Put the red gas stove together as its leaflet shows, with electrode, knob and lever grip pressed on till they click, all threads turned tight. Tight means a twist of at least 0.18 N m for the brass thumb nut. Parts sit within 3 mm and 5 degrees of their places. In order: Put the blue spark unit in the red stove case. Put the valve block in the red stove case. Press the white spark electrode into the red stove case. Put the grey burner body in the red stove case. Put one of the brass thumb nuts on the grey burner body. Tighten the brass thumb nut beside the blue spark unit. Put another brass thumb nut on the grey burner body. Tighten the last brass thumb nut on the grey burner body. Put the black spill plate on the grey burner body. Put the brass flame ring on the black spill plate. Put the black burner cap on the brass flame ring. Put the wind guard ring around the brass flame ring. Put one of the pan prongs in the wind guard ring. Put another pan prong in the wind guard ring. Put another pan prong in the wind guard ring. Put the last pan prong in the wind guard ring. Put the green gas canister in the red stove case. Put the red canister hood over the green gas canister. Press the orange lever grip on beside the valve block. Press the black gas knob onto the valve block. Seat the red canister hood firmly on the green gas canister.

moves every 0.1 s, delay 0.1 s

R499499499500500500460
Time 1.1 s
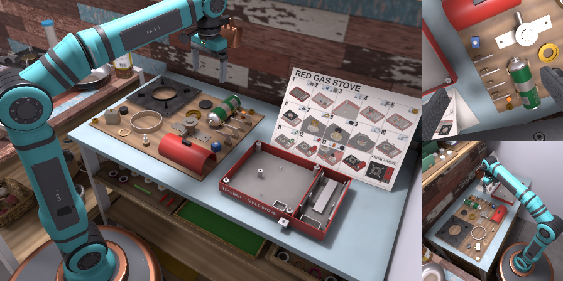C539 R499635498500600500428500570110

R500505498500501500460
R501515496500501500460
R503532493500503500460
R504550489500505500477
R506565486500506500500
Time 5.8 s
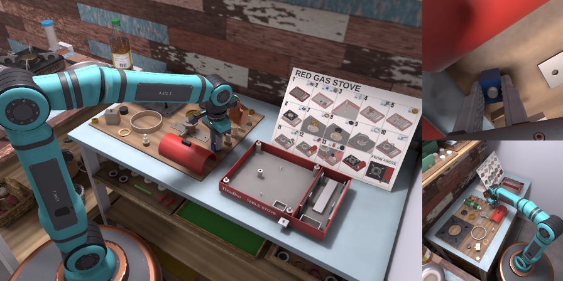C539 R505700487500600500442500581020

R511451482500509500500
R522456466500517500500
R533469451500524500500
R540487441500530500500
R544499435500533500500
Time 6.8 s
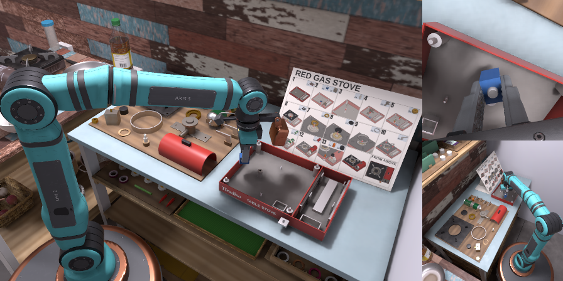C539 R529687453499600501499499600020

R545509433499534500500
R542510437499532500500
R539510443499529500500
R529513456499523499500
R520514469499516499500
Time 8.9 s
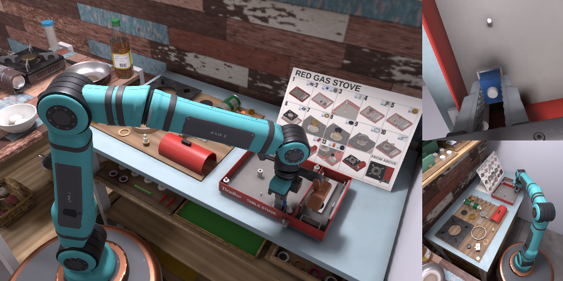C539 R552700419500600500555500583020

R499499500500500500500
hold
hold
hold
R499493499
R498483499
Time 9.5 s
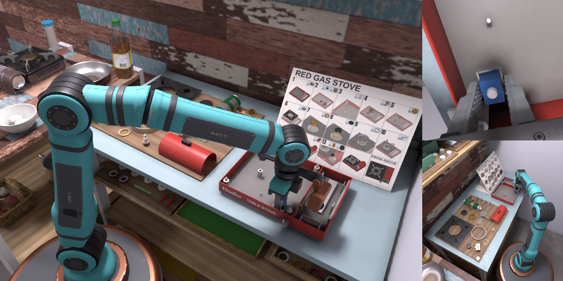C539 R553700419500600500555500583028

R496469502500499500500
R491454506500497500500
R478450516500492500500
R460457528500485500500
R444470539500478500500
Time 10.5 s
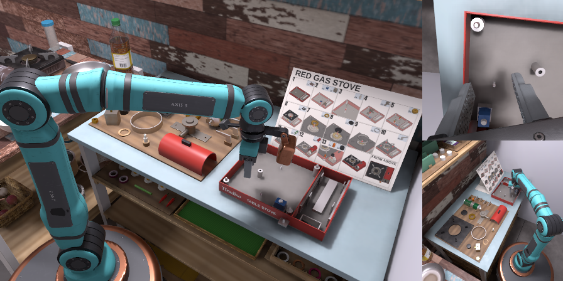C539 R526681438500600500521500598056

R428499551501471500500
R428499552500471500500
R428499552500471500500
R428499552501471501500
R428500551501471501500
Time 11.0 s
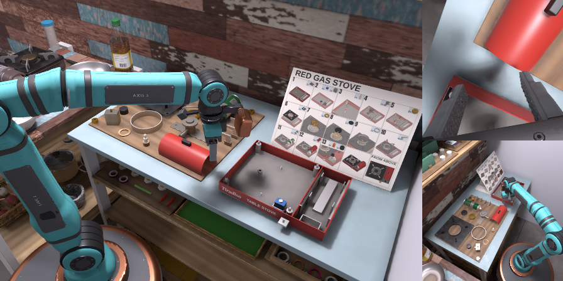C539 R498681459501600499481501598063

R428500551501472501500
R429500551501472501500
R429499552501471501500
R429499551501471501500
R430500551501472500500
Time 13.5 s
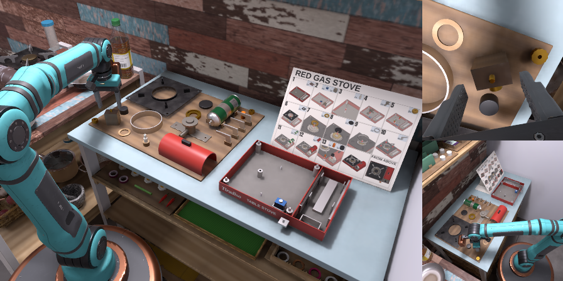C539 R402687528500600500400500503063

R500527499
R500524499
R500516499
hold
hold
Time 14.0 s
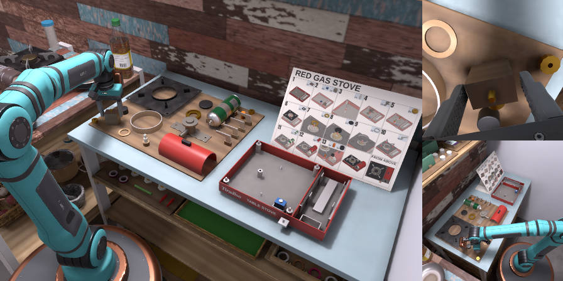C539 R403696528500600500400500504063

R499500499
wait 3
R500499499
hold
R500499498
hold
hold
R500499499500500500460
R500499499500500500460
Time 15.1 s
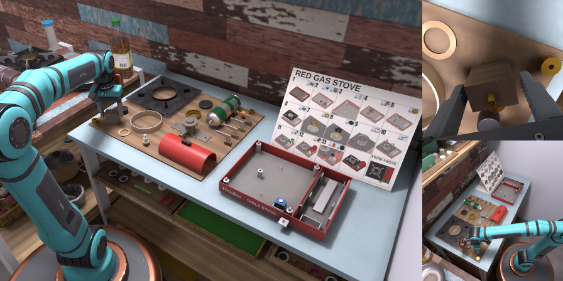C539 R403697528500600500400500504063

R500499499500500500460
R500500499500500500490
R500500499500500500490
R500500499500500500490
R500493499
R500483499
R506466497
R517450494500501500500
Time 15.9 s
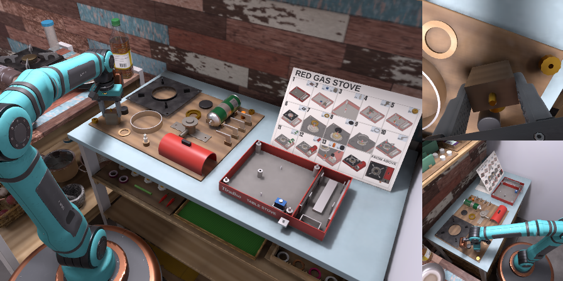C539 R403695528500600500400500504049

R535447489500503500500
R555458483500504500500
R569474477500505500500
R578487472500506499500
R581495469500506499500
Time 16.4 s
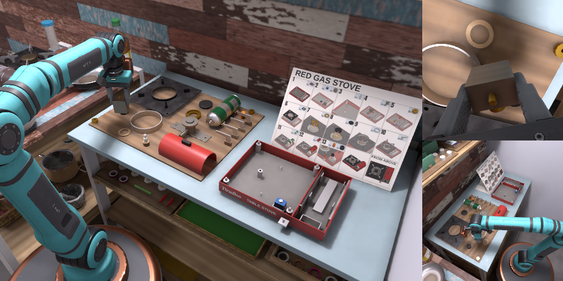C539 R417679524499600500400499507049

R582499466500507499500
R581500463500507499500
R580501461500507499500
R579501459499506498500
R579501457499506498500
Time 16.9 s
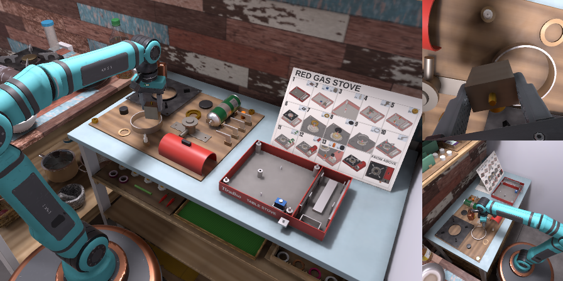C539 R449678511499600501401499516049

R578501456499506499500
R577501455499507499500
R576501454499507499500
R576501453499507499500
R576501452500507499500
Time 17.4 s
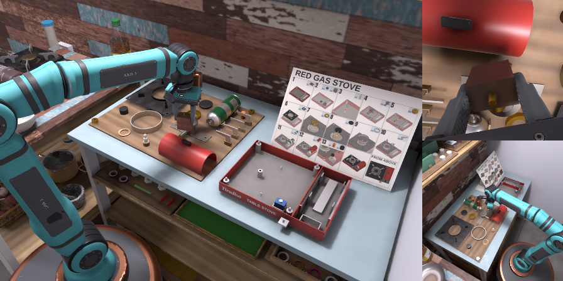C539 R480679495500600500403499525049

R575501451500506499500
R574501450499506499500
R573501449499506499500
R572501448499507499500
R571501446499507499500
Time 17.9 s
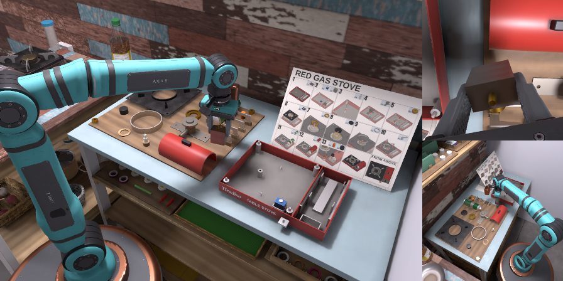C539 R510679476500600501406500533049

R569501444499507499500
R568501443499507499500
R566501440500507499500
R563501438500507499500
R559501434500506500500
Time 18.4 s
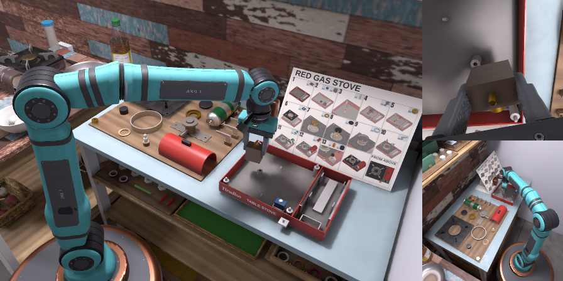C539 R538680455500600500409500542049

R554501431499506500500
R548501426499506500500
R542501422499506499500
R536501422499506499500
R532501424499506499500
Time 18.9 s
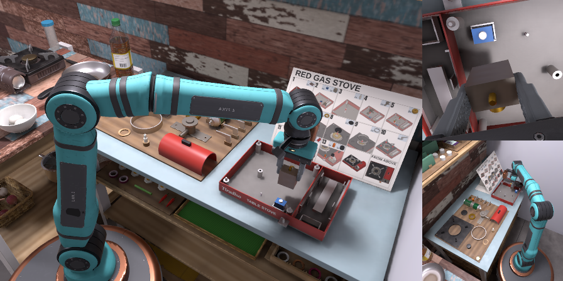C539 R560681427500600501413500550049

R526504435
R519509450499503500500
R512510468499502500500
hold
hold
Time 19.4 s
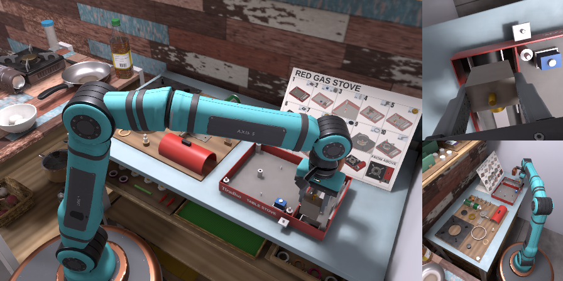C539 R570683404500600500416500555049

hold
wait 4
R498498501
hold
hold
hold
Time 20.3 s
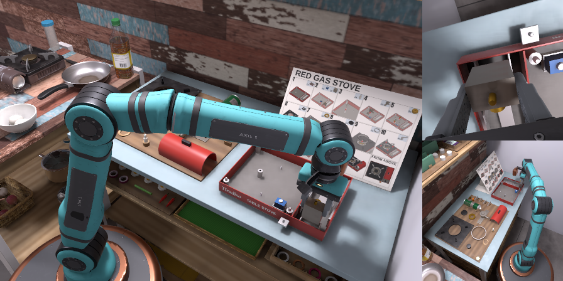C539 R571684402500600500417500555049

hold
R498505500
R498512500
R498517500
R498518499
R499516499
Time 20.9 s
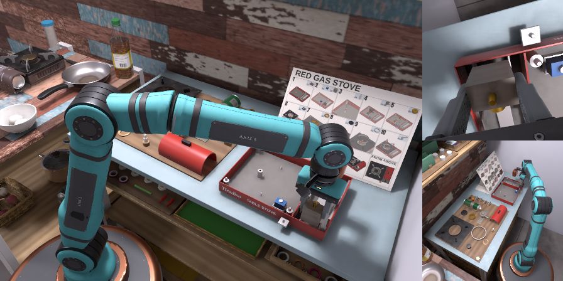C539 R571688402500600500417500555049

R499514500
R499513500
R499512500
R498508500
hold
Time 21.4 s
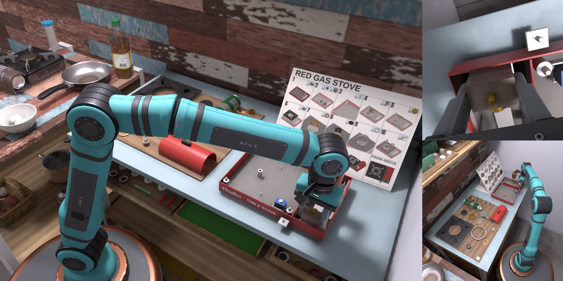C539 R571694402500600500417500555049

hold
hold
hold
R499499500501500500510
R499499500501500500508
hold
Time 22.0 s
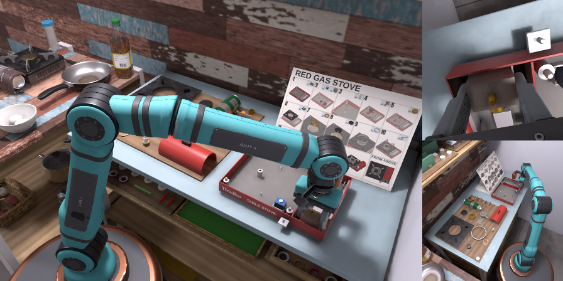C539 R571696402500600500417500555051

hold
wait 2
R499493500
R499484500
R498473500
R497463501
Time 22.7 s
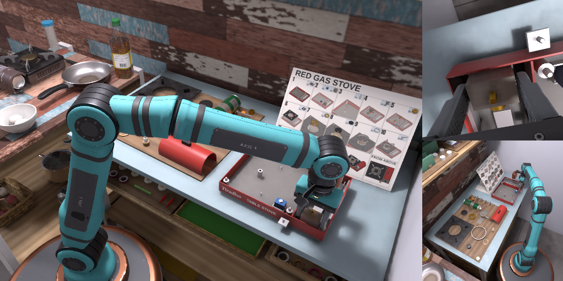C539 R571694402500600501417500555057

R487462506
R468468515
R449478525
R435488534
R430496539
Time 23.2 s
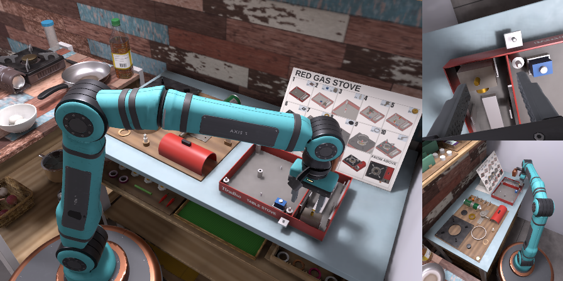C539 R563682406500600501417500555057

R428500542
R429501544500501500466
R429501546
R430501548
R430501549
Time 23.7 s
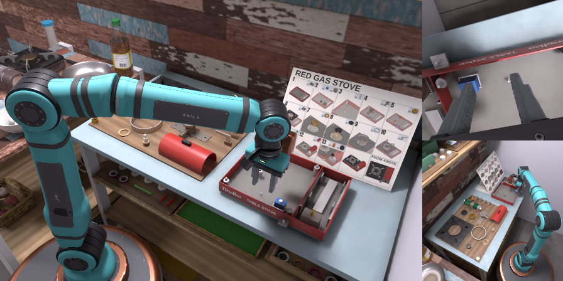C539 R536682422501600500417501556031

R432501550
R432501551
R433501552
R434501553
R434501553
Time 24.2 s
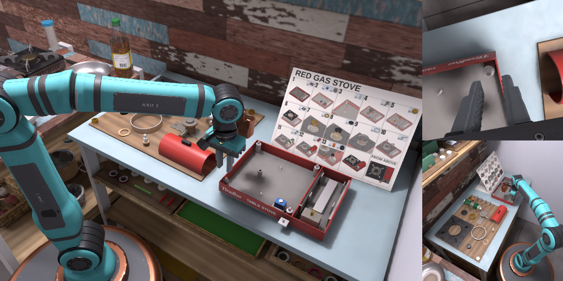C539 R509683442501600500417501556023

R434501553
R434501553
R434501553
R434500553
R434500552
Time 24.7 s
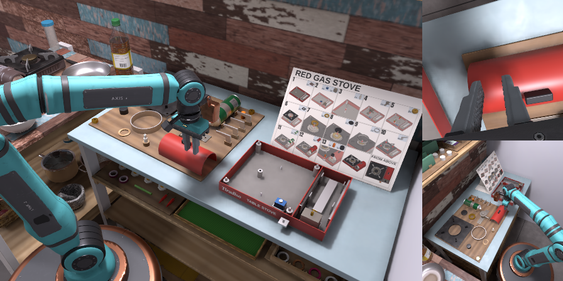C539 R482684463501600499417501556023

R433501552
R433501551
R434501549
R437501546
R446504538
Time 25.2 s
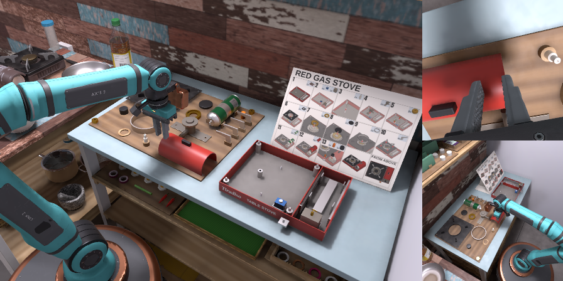C539 R456685483501600499417501556023

R460508529
R474509518
R486507510
R494503504
hold
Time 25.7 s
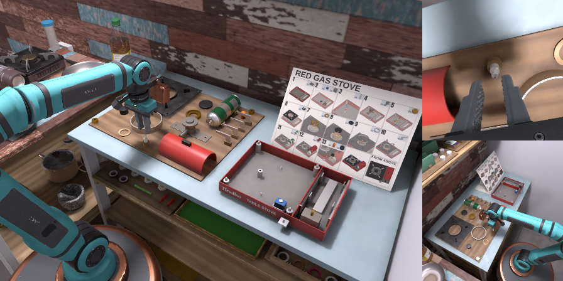C539 R441688494501600500417501556023

hold
hold
hold
R500499499
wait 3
R500508499
R500516499
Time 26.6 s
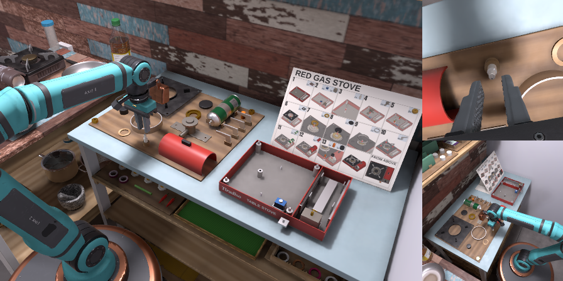C539 R440688495500600500417500556023

R500523499
R500523499
R500517499
R499509499
hold
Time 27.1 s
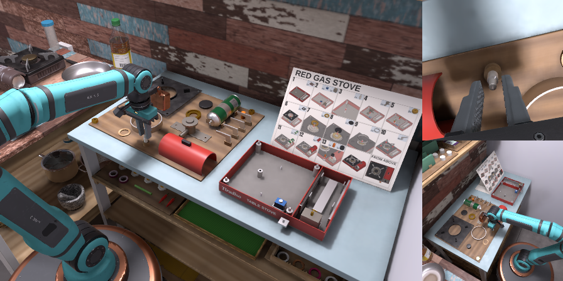C539 R441695495500600500417500556023

hold
hold
hold
R500499499500500500477
hold
hold
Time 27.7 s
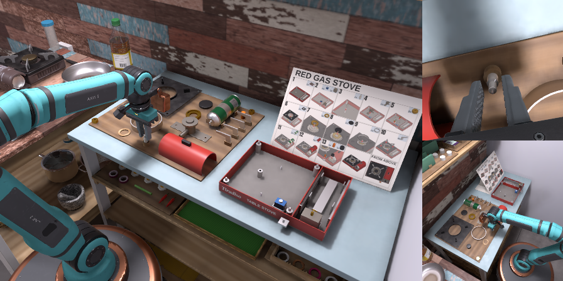C539 R441697495500600500417500556017

hold
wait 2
R499494500
R499485499
R501470499
R504454497
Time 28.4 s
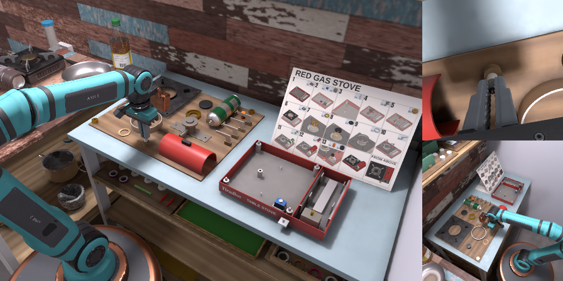C539 R441695495500600500417500556007

R515444493
R529441486
R546451479
R560467473
R569483470
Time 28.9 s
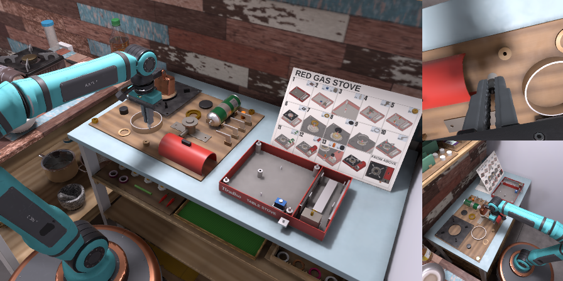C539 R448676491500600501417500556007

R574495468
R576502466
R577505466
R577506465
R576506465
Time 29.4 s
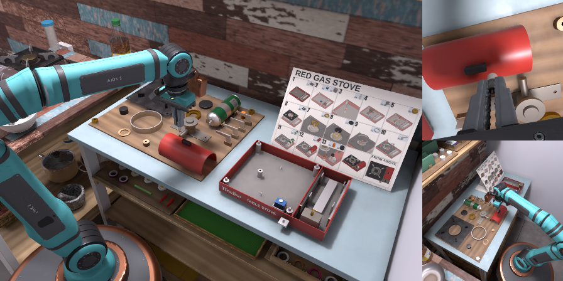C539 R477672480499600501417499556007

R576507465
R576507466
R577507466499499499500
R577507466
R575507466
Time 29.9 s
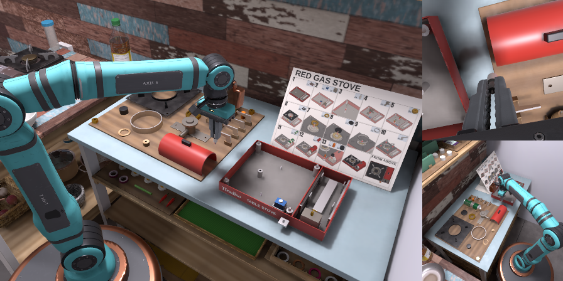C539 R507675467500600501417499556007

R573508468
R565511471
R552516477
R536520484500500499500
R521523490
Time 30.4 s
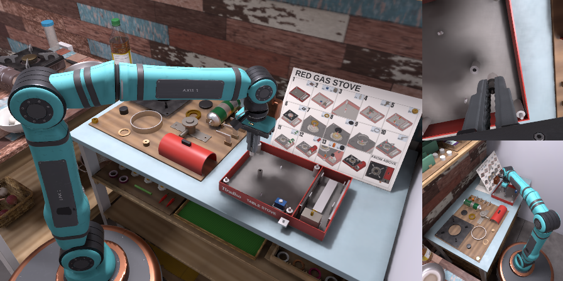C539 R535679455500600500417500556007

R511520495
hold
R501505499
hold
hold
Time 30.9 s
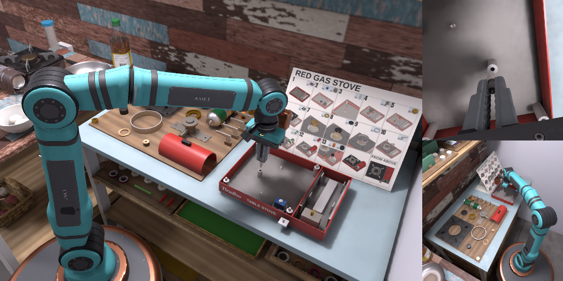C539 R541686453500600500417500556007

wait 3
R498499500
R498499501
hold
hold
R498498500
hold
hold
R499505499
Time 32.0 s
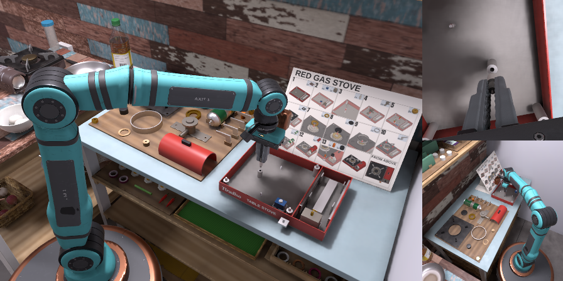C539 R541686453500600500417500556007

R499511499
R499516499
R498516500
R498515500
R498514500
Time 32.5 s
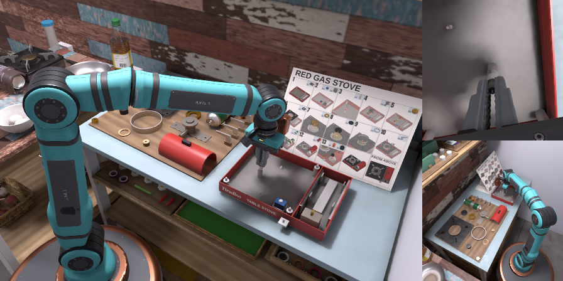C539 R541691453500600500417500556007

R499513500
R499513500
R499514500
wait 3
R499509500
R499505500
R499501500
R499497500
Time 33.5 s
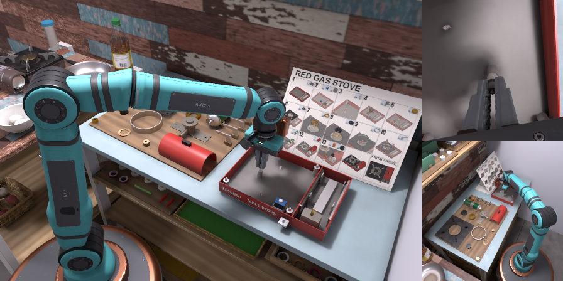C539 R541693453501600500417500556007

hold
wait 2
R498497500500500500510
R498497500500500500509
hold
R499498500
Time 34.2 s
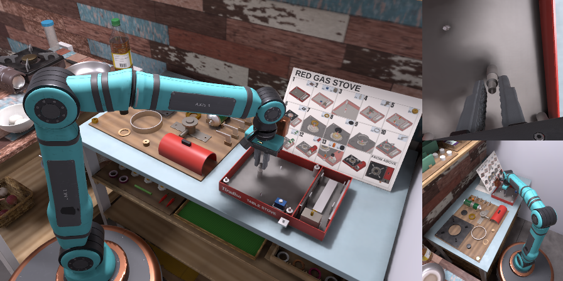C539 R541692453500600501417500556016

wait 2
R499497500
R499489500
R497479501
R491470508500503500500
R482467517500506500500
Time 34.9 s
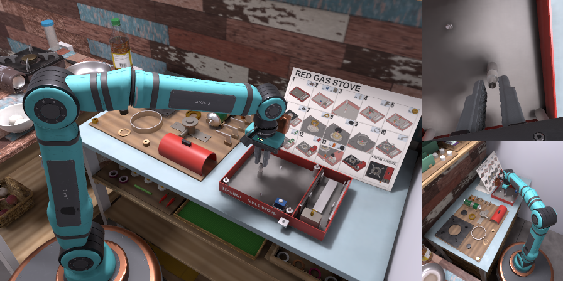C539 R541689453500600501417500556016

R467475532500512500500
R455486545500517500500
R446496554500520500500
R442500558500521500540
R441501558500522500540
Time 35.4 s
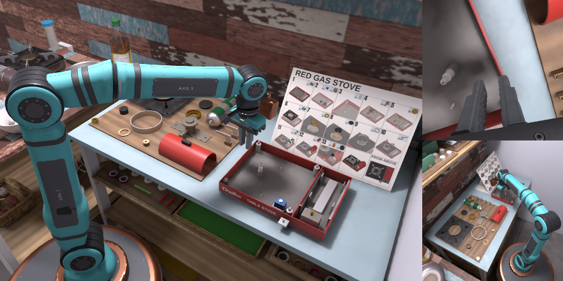C539 R526682468501600500429500571020

R440501559501522500540
R440501559501522500523
R440501559501522500500
R441501559501522501500
R441502559501522501500
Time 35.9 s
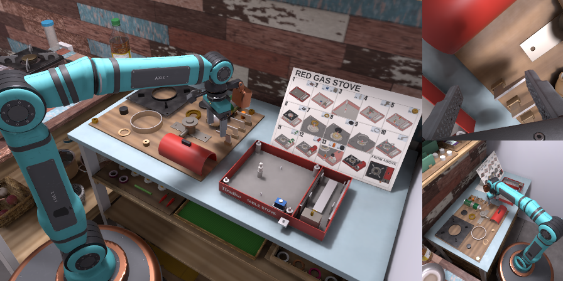C539 R503683491501600500454501589075

R444502556501521501500
R448504551501519501500
R459507540500515501500
R471510528500510501500
R484509515501506500500
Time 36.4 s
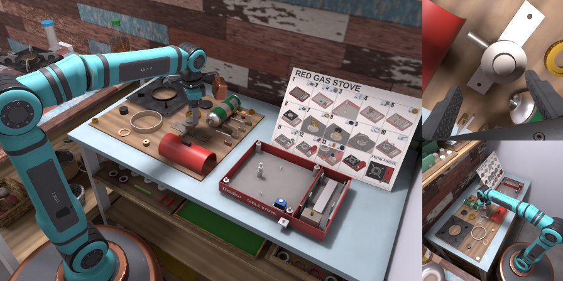C539 R483684511500600499478501598075

R493505507501503500500
hold
hold
hold
hold
R499499499
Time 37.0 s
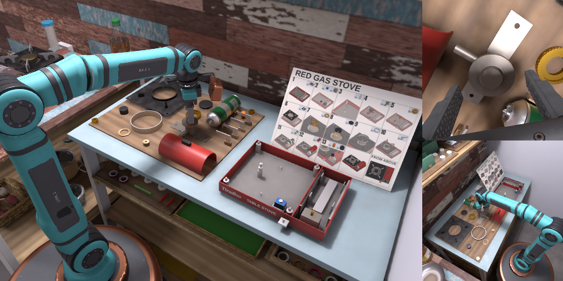C539 R480687514500600500482500598075

hold
hold
R500500498
hold
hold
R499499499
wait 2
R499507500
R499515500
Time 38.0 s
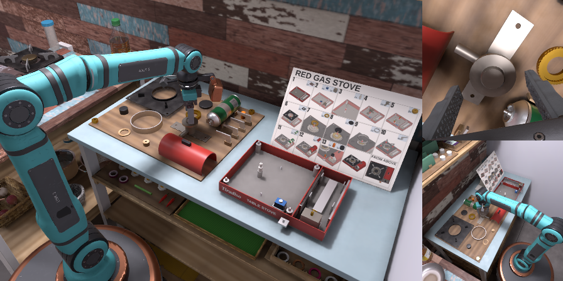C539 R480687514500600500482500598075

R499523499
R500524499
R499517499
hold
hold
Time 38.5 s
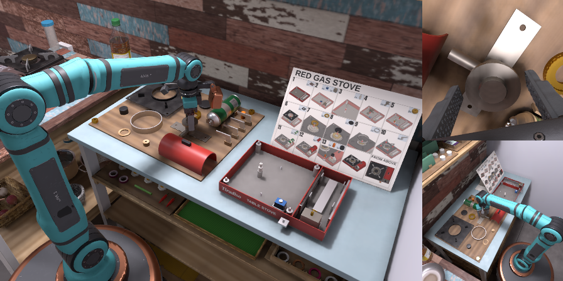C539 R480695514500600500482500598075

hold
hold
R500499499500500500460
R500499499500500500460
R500499500500500500460
R500499500500500500490
